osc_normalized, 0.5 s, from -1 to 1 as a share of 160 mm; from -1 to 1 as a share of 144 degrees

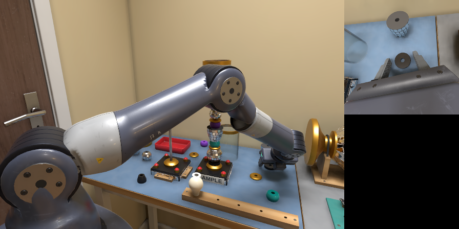R 705 -329 17, 66 24 -71, 34 -94 1, 62. Base. Camera -122 -348 458, 84 45 -29, 46 -89 -4

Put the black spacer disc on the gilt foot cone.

[0.001, 0.000, -0.005, 0.001, 0.001, -0.002, 0.32, 0.000, 0.000, 0.000]
